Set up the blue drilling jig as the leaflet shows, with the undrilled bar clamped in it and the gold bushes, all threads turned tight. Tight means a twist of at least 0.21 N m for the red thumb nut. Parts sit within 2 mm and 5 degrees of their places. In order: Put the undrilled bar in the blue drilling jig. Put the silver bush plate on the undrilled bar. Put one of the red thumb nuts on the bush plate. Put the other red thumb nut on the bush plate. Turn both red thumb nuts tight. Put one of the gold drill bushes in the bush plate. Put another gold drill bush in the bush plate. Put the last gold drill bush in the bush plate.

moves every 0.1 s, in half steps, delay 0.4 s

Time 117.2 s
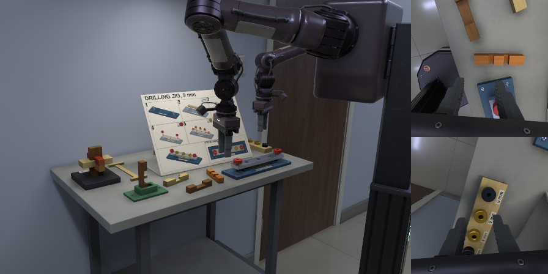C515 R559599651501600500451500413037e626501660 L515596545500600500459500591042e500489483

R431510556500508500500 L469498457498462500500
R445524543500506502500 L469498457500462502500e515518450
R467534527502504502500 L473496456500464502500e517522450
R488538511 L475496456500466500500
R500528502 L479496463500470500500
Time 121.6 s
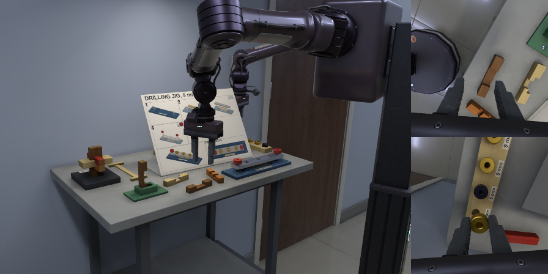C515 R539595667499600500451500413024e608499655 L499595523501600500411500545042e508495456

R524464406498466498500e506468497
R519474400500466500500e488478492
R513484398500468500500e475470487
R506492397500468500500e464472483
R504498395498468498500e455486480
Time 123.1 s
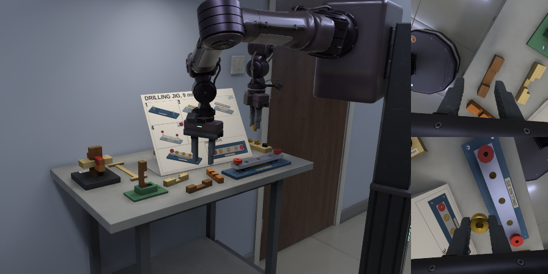C515 R545586589500600500542500409024e588485640 L499595522501600500411500545042e508495456

R487522464500486502500
R497510482 L504498501
R501502496500498500500
hold
hold
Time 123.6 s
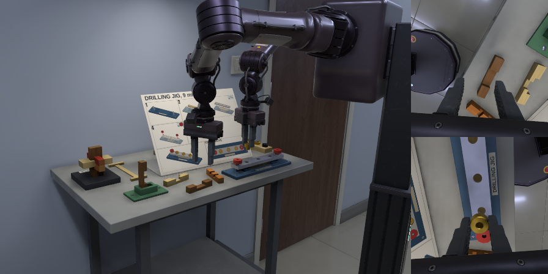C515 R538597572500600500562500421024e574493626 L499595522501600500411500545042e508495456

hold
hold
R502498502
R503498504
hold
hold
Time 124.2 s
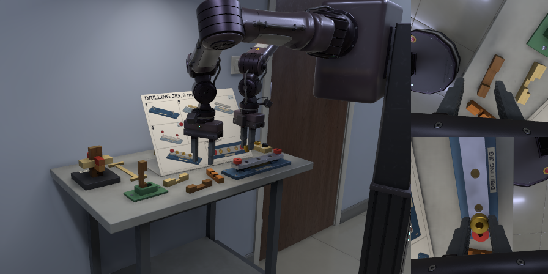C515 R538598571501600500562500422024e574493625 L499595522501600500411500545042e508495456

hold
R504518501e497506496
R504536501e495516493 Le497498505
R504538501e493520493
R502532502 Le497498507
R504524501500500502500
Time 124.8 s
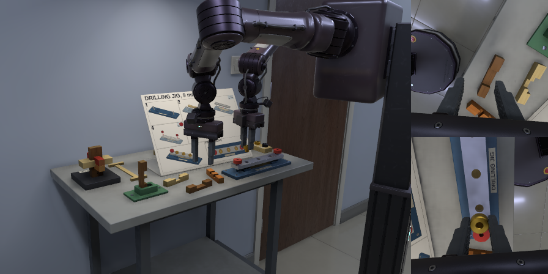C515 R538599572500600500562500422024e574494625 L499595523501600500411500545042e508496456

R504516499
R502514500
R504518499
R504510501
R502502502
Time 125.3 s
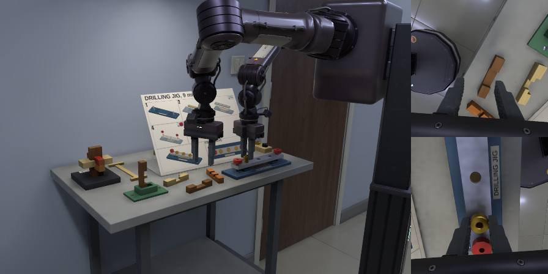C515 R538607572500600500562500422024e573499624 L499595523501600500411500545042e508495456

hold
hold
R502500502500500500513
hold
hold
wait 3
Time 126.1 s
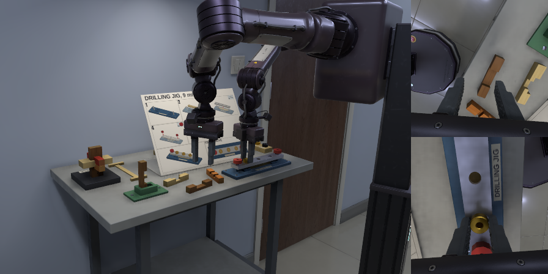C515 R538610572500600500562500422024e573500624 L499595522501600500411500545042e508495456

hold
hold
R504488501
R507470503e503478507
R520460517500504500500e515470524
R540462537500514500500e531474543
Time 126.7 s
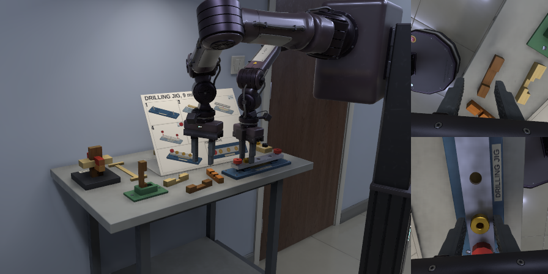C515 R538610572500600500562500422037e573501624 L499595523501600500411500545042e508495456

R554470559500522500500e546478558
R563478571500526500500e560482568
R564486579500528500500e571484572
R560490586500528500500e576488565
R550492590500526500500e583488561
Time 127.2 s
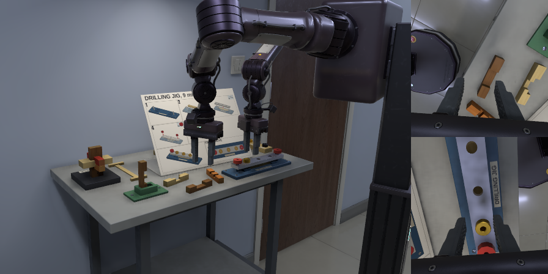C515 R545602580500600500555500416037e579494633 L499595522501600500411500545042e508495456

R541496594500526500500e581492550
R531498598500526500500e579492542
R526500601500526498500e576500534
R516500603500526500500e573518529
R508504602500526500500e563522522
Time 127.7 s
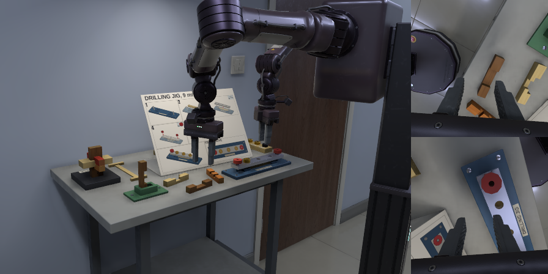C515 R559599604499600500531500405037e601490651 L499595522501600500411500545042e508495456

R497506602500528500500e541512512
R487506600502528500500e517504505
R483512589502524500500
R487524568500518500500
R492532542500512500500
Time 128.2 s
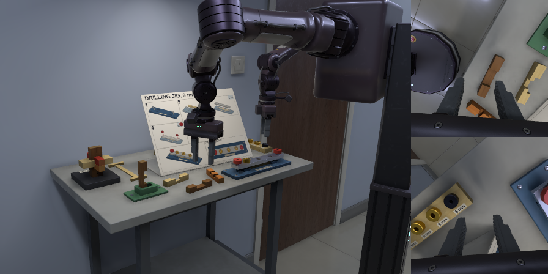C515 R561600632500600499506499400037e620493658 L499595523501600500411500545042e508495456

R498536519
R501530504
hold
hold
hold
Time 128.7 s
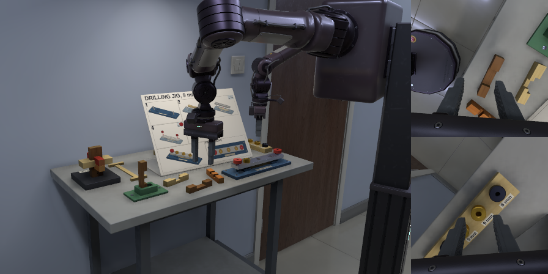C515 R558607648500600499491499400037e619497658 L499595523501600500411500545042e508495456

hold
R502512500
R502524500
R502526498
R502522498
R504512499
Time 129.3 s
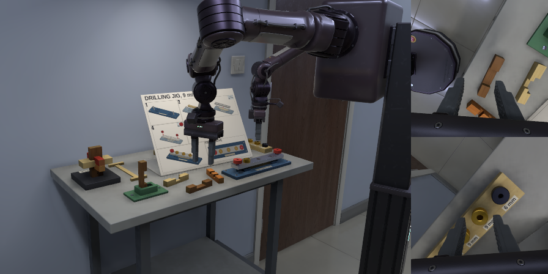C515 R558609648500600500491500400037e618498658 L499595523500600500411500545042e508495456

hold
hold
R502498498500500500463
hold
hold
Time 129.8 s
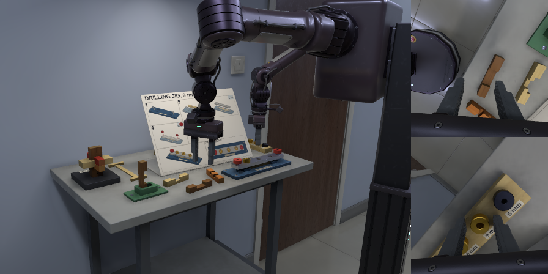C515 R558615648500600500491500400037e617501658 L499595523501600500411500545042e508495456

R502500500
hold
hold
hold
hold
